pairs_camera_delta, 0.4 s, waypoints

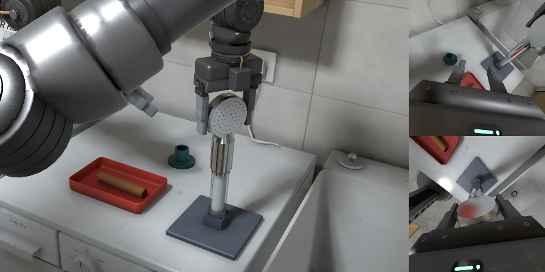R 36 -25 865, -6 89 46, 86 -19 47, 83. L -113 -65 971, 70 53 48, 24 46 -86, 50. Base. Camera 608, 6 -89 -46

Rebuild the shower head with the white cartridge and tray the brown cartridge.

R: position x=+0 y=+1 z=+0 rotation rx=-3.0 ry=+47.3 rz=+24.6 grip=-11 | L: position x=+0 y=+0 z=+0 rotation rx=-0.1 ry=+0.0 rz=+0.0 | base forward=+0 left=+0 turn_left=+0.0
